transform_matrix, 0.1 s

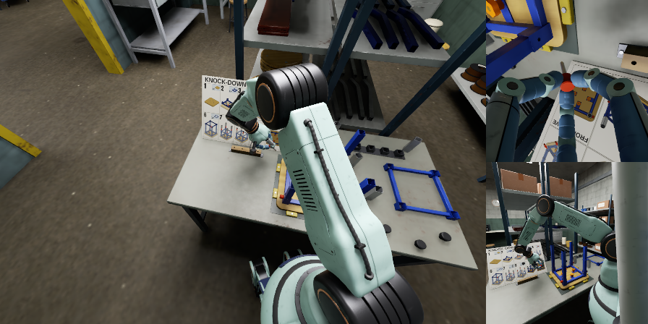R 531 -40 123, -5 -57 -82, 86 40 -33, 11, tips 0 -13 146, 12 7 146, -12 6 146. Base. Camera 42 195 783, 54 -12 -84, -21 -98 0
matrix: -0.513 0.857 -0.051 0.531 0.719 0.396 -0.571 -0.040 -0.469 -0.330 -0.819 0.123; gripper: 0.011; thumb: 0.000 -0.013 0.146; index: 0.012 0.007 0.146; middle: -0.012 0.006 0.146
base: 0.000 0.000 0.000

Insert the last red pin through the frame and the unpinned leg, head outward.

matrix: -0.596 0.795 -0.111 0.524 0.641 0.389 -0.661 -0.047 -0.483 -0.465 -0.742 0.114; gripper: 0.000; thumb: 0.000 0.001 0.138; index: -0.008 -0.004 0.133; middle: 0.008 -0.005 0.133
